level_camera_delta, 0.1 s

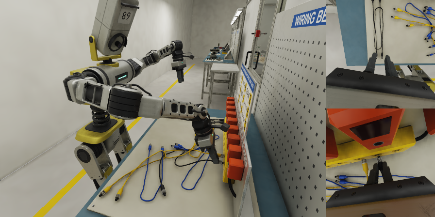R 210 458 588, 41 90 -13, -30 0 -95, 13. L 115 268 1120, 17 98 -10, -50 0 -87, 24. Base. Camera 530, 0 38 92, 100 0 0

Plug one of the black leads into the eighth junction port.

R512500496500500499487 L501500500 B500500500
